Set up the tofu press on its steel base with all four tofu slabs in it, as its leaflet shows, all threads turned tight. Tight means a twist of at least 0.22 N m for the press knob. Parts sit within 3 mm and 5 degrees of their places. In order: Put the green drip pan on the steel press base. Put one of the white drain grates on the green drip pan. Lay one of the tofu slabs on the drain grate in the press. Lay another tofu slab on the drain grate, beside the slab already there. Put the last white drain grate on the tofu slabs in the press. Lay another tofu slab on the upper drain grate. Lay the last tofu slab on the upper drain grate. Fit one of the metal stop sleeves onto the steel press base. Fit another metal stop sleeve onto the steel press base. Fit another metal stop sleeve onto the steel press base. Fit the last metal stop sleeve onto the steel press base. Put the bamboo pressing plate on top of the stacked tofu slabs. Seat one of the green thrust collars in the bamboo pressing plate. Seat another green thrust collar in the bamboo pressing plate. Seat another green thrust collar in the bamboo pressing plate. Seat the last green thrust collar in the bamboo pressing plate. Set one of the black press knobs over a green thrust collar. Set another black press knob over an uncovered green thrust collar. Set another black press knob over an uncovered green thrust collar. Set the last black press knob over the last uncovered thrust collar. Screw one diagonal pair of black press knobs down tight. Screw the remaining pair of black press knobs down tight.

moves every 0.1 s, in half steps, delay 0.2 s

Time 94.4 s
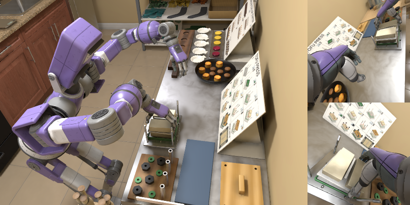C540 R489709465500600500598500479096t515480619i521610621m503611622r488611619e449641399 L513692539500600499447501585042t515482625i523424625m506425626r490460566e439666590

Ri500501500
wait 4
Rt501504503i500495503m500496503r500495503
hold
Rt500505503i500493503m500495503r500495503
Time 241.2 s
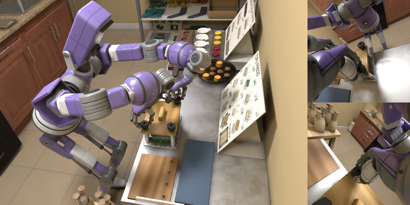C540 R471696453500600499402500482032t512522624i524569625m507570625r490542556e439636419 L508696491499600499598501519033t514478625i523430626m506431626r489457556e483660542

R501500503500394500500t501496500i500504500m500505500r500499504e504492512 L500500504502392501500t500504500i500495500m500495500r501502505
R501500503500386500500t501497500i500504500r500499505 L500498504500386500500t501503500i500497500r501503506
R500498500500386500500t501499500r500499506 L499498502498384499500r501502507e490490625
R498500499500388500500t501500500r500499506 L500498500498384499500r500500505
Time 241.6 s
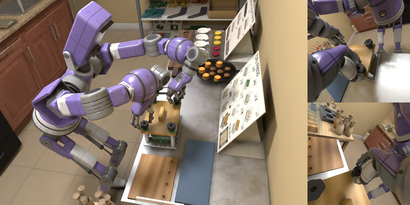C540 R471696454500600500427500432041t514518624i524574625m507575625r490541559e439635421 L508696491500600501574499567041t514482625i523425625m506425626r490459559e485660564

R498500499500392500500e472498472 L500498500497388501500r500500504e471460592
R500500500500398500500 L500500500496396500500e468440567
R500498500500402500500 L500498500496400499500
R498500499500406500500e452510453 L498498499498406499500
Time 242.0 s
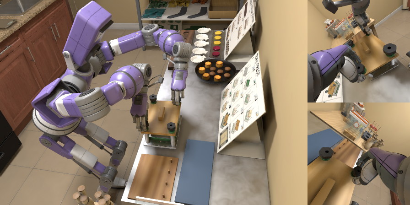C540 R471696453500600500497500400042t514518624i524575625m507575625r490540565e434635415 L508696491500600501503499600043t515482624i523424625m506424625r490460565e480652582

R498500499500408500500 L498498499498408499500
R500500500500408500500 L500500500500406500500e490460481
R500502500500408500500e433554435 L500500500500406500500e508496469
R500502500500402500500e426580431 L501500498500400500500
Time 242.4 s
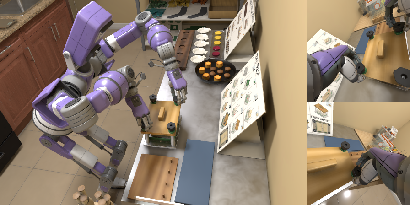C540 R471696454500600500561500421042t514518624i524575625m507575625r490540566e423638404 L508696491500600500440500580043t515482624i523424625m506424625r490460566e475639583

R499502497500394500500 L501500498501392498500
R500500496500390500500 L501498498501390498500
R499500497502390501500 L500500500501388498500
R501500498502418501500 L500500500503416499500
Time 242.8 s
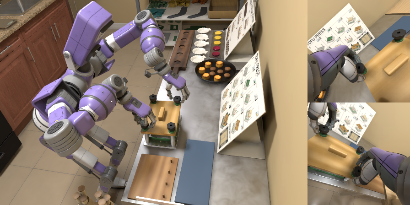C540 R471696454500600499598500482042t514518624i524575625m507575625r490540566e406653392 L508696491499600499402500519043t515482624i523424625m506424625r490460566e477635569

R503500499503456499500 L500500500503454499500
R502500501
hold
hold
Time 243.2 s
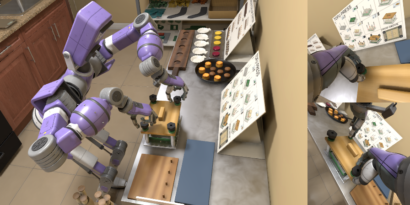C540 R471696453501600499596500530042t514518624i524575625m507575625r490540566e399658389 L508696491501600500404501470043t515482624i523424625m506424625r490460566e477634558

Rt500505500i500496500m500495500 L500500500500502500500t500495500i500505500m500505500
R500500500500504500500 L500500500499504502500
Ri500496500m500495500 L500500500499504502500t500495500i500505500m500505500
Rt500504500i500496500m500495500 L500500500500504500500t500496500i500505500m500505500
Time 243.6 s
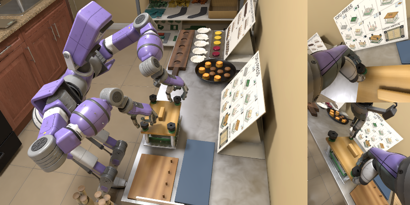C540 R471696453501600500596499529038t515520624i524573625m507573625r490540566e399658389 L508696491501600500404501471038t515480624i523427625m506427626r490460566e477634559

R500500500500504500500t501499500i500496500m500496500 L500500500500504500500t500496500
R500500500500508500500t501500500i500499500m500499500 L500500500500508500500t500498499i500502499m500501499
R500500500500514500500t501506499i500499500m500498499 L500500500500514500500t500491498i500504499m500504498r500500498
R500500500499526502500t501513498i499497499m499495498r500500497 L500500500500526500500t501484496i499508498m500507497r500500497e498498521
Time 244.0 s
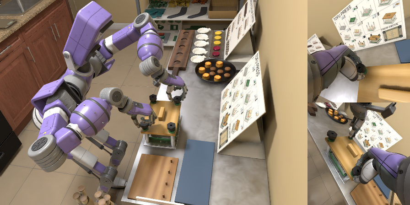C540 R471696453501600499597499526032t514521624i524569625m507568626r490540566e400658389 L508696491500600499403500474031t515477625i523430626m506431626r490460566e477635560

R500502500499558502500t502517496i499494498m499493497 L500500500500556500500t501482496i499509498m500508498
R500502500500588500500t502517496i499493498m499492497r500500497e563456526 L500500500500586500500t501485497r500500497
R501500503500602500500i499492498m500492497r500500497 L500500500500602500500t501489497i500507498m500506498r500500497
R502500501500606500500 L500500500500608500500e499540585
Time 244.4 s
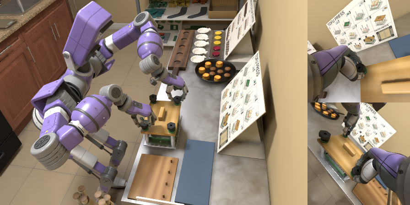C540 R471696453500600499600500496029t514524624i523569625m506568625r490540563e407653392 L508696491500600500400500504028t515475624i523431625m506432625r490460563e477636569

R502500501498604499500r500500497 L498500499500604500500t501487497i499508498m500507498r500500497
R500500500498602499500t504517496i499494499r500501497 L498500499497600501500t501484496i499510498m500509497
R502500501498598499500e573454567 L498500499497598501500t501483496r500499497
R502500501500596500500e554448566 L498500499499596502500
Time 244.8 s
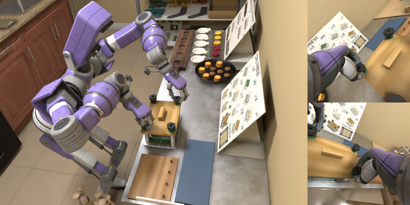C540 R471696453500600500571500430028t513524624i523568625m506567625r490540559e425644403 L508696491500600501429500570028t515475624i523431625m506431625r490460559e477645584

R502500501500596500500r500501498e541446565 L498500499500596500500t502484496
R503500499499600502500 L498500499500600500500r500499499
R503500499499604502500e531470553 L498500499500604500500
R503500499500606500500r500502499e523474545 L498500499502606501500
